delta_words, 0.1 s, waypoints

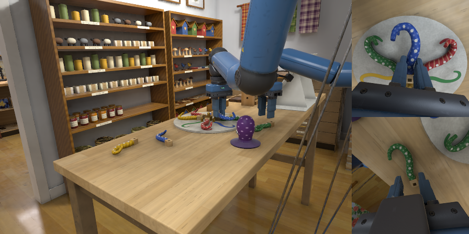R 335 227 850, 0 100 0, -39 0 92, 35. L 165 231 906, 0 100 0, -94 0 -35, 18. Base. Camera 285, -1 25 97, 100 5 0

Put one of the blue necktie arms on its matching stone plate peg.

R down 19 tipaway 0 L down 9 tipaway 0 close 18 B500500500
